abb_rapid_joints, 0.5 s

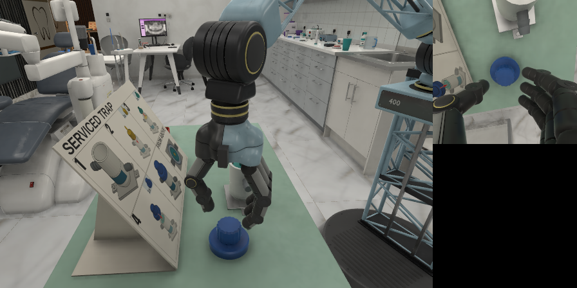R joints 16 54 39 78 -35 60 -114, 852 84 921, 0 1 -100, -80 61 1, 57, tips 0 -41 176, 30 39 178, 0 39 178, -30 39 178. Torso joints 493. Camera 1037 428 1245, -38 -81 -45, -90 43 -1
MoveAbsJ [16.4,54.1,38.6,78.3,-35.3,59.9,-114.5], vmax, fine, tool0;
g_MoveTo 56.8;
Set_thumb [0.0,-41.0,175.7];
Set_index [30.3,38.7,177.6];
Set_middle [0.0,39.1,177.8];
Set_ring [-30.3,39.0,177.8];
Set_torso [493.4];

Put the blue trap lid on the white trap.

MoveAbsJ [15.6,56.9,36.9,79.1,-36.7,56.2,-113.5], vmax, fine, tool0;
g_MoveTo 57.1;
Set_thumb [0.0,-41.3,175.7];
Set_index [30.3,39.2,177.4];
Set_middle [0.0,39.2,177.7];
Set_ring [-30.3,39.2,177.7];
